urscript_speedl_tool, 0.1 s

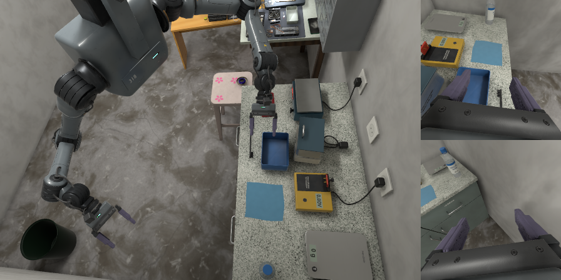R -479 934 171, 60 63 -50, -62 -3 -78, 94. L 64 968 563, -11 61 -79, -98 5 17, 81. Base. Camera 1148, -14 86 49, 99 16 0

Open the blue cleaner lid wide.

speedl(in_tool([0.000, 0.000, 0.000, 0.00, 0.00, 0.00]), a=5) # right
rq_move(0) # right
speedl(in_tool([-0.002, -0.068, -0.016, 0.45, -0.11, -0.46]), a=5) # left
rq_move(35) # left
set_base([0.000, 0.000, 0.00])
